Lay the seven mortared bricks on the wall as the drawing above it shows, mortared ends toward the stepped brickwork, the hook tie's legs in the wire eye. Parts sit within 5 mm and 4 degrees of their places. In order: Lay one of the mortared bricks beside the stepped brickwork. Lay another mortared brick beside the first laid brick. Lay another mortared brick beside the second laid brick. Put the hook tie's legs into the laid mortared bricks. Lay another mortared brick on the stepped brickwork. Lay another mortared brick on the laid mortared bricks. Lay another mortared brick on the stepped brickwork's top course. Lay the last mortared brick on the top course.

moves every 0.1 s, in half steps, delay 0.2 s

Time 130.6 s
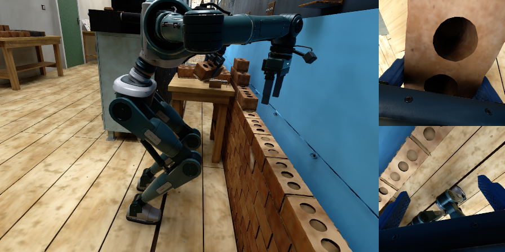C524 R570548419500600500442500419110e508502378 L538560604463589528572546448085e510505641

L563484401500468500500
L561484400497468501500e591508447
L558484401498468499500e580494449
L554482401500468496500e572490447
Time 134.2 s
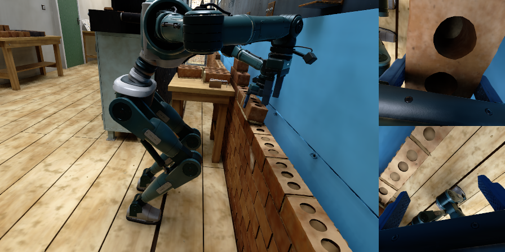C524 R570549419500600500442500419110e508502378 L594594525488599500599512495085e561521586

L502494505500500489500e496496516
L500494504e500496504
L500498504501500498500e502496501
L501504503e501500498
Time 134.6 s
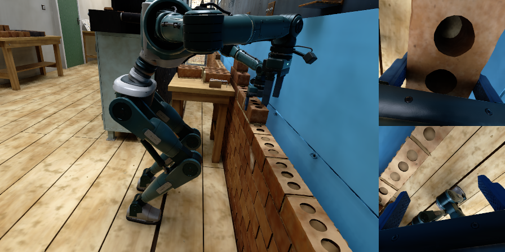C524 R570549419500600500442500419110e508502378 L595595526498600499600502495085e560521589

L503506503e502502496
Le502502496
hold
hold
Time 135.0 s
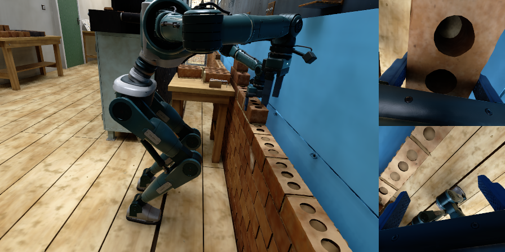C524 R570549419500600500442500419110e508502378 L595595526499600499600501495085e560521589

L501500503502500501509
L501508503502500501516
hold
L495508502
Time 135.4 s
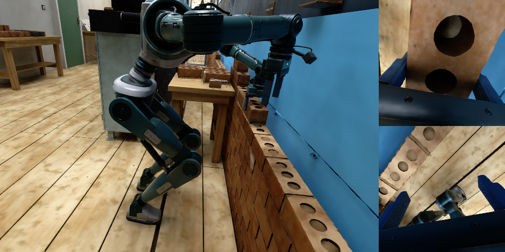C524 R570549419500600500442500419110e508502378 L596595526499600499600500495094e560521589

L497502501500500500500
L497498501
L499476502
L500450504
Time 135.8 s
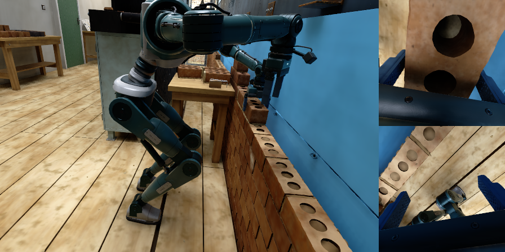C524 R570549419500600500442500419110e508502378 L595596527499600499600501495101e560521589

L501432518500506500500e500462526
L503424540500516500500e497450538
L506428574502526501500
L509436603501534503500
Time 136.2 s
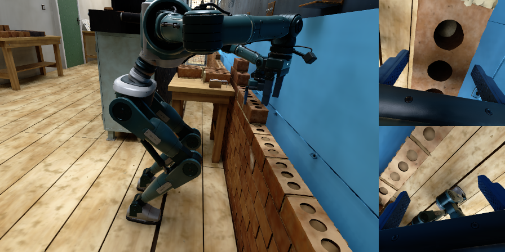C524 R570549419500600500442500419110e508502378 L596582531500600499599500489101e560514595

L507444618501536503500
L504448621501536503500
L497454622502538501500
L490458624500538500500
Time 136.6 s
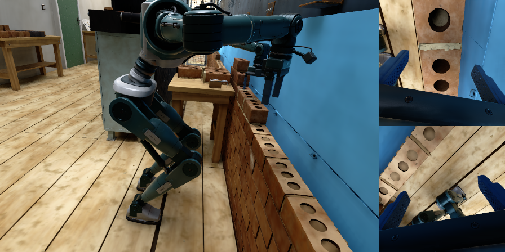C524 R570548419500600500442500419110e508502378 L597570555499600500593501464101e551507612

L478464625502536501500e429478572
L468470623501536503497e421478569
L458476621501538503500e416484562
L454482622501538503500
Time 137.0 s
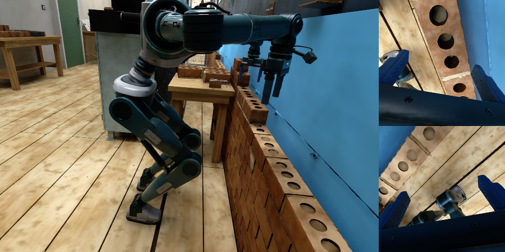C524 R570548419500600500442500419110e508502378 L593561581500600500580500440100e536502628

L448486621500538500500
L442492619500538500500
L440494618502538501500
L443496617501538503500
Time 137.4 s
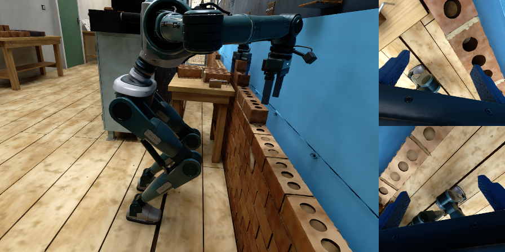C524 R570548419500600500442500419110e508502378 L582558607500600500560500420098e515501639

L448500619501536503497
L451506623499536502500
L457514625500538500500
L464520624502538501500
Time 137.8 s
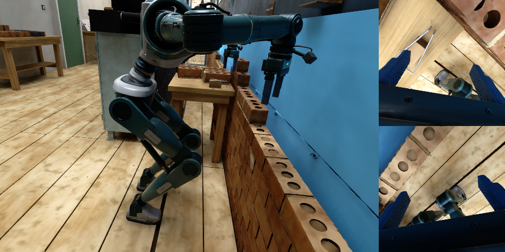C524 R570548419500600500442500419110e508502378 L570558633500600500535500406095e497500643

L469526621502538501500
L476530616500536500500
L484530602500532500500
L491528585502526501500
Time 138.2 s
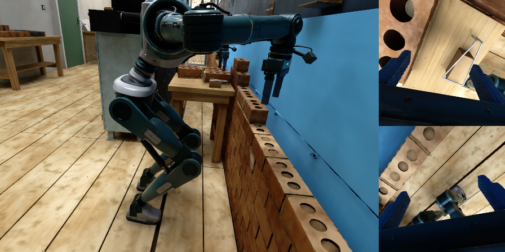C524 R570548419500600500442500419110e508502378 L563563659500600500509500400095e491500644

L495522565502520501500
L499518545502514501500
L501510524
hold
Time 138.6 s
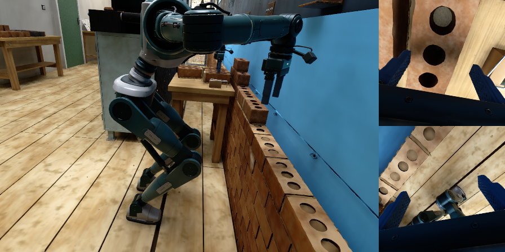C524 R570548419500600500442500419110e508502378 L562568674500600500493500400095e495501644

hold
hold
hold
hold
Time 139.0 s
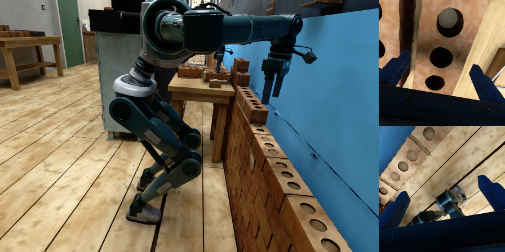C524 R570548419500600500442500419110e508502378 L562569675500600501493501400095e496501643

L500502500
hold
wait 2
L499510502
L497522503498498499500
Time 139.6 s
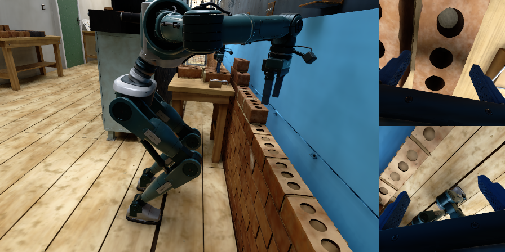C524 R570548419500600500442500419110e508502378 L562569675500600501493501400095e496501644

L497534503
L499542502
L500546500
L500546500
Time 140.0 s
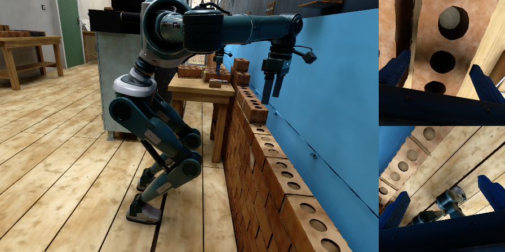C524 R570548419500600500442500419110e508502378 L562576676500600500494500400095e497502643

L500540500
L500534500
L500526500
L500516500
